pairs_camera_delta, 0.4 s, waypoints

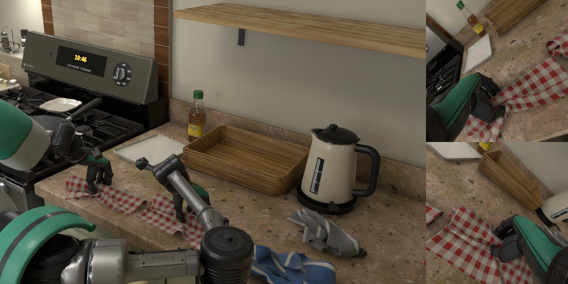R -75 204 1247, -7 90 43, 55 -32 77, 21, tips 15 32 123, 21 67 125, 4 70 125, -13 66 122, -28 68 109. L -339 139 1358, -2 92 40, -49 33 -80, 32, tips 15 -24 124, 21 -71 125, 4 -72 125, -13 -69 122, -28 -70 110. Base. Camera 1638, 4 -91 -42

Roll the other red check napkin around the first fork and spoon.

R: position x=-1 y=+2 z=-1 rotation rx=-0.1 ry=+0.0 rz=+0.2 grip=-8 thumb thumb_x=+0 thumb_y=+5 thumb_z=-1 index index_x=+0 index_y=-4 index_z=-1 middle middle_x=+0 middle_y=-4 middle_z=+0 ring ring_x=+0 ring_y=-3 ring_z=+0 little little_x=+0 little_y=-3 little_z=+0 | L: position x=-1 y=+2 z=+0 grip=-19 thumb thumb_x=+1 thumb_y=-9 thumb_z=-2 index index_x=+0 index_y=+6 index_z=-1 middle middle_x=+0 middle_y=+4 middle_z=-1 ring ring_x=+0 ring_y=+4 ring_z=+0 little little_x=+0 little_y=+2 little_z=+0
